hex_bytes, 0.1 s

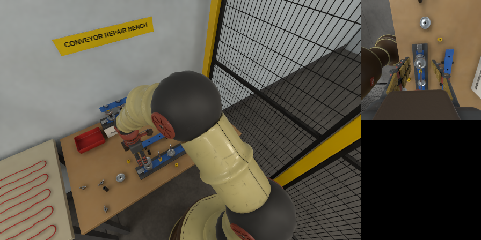R -204 769 370, 0 100 0, -54 0 84, 62. Base. Camera 938, 0 78 62, 100 0 0

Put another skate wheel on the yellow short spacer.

926841821800800800879800800800
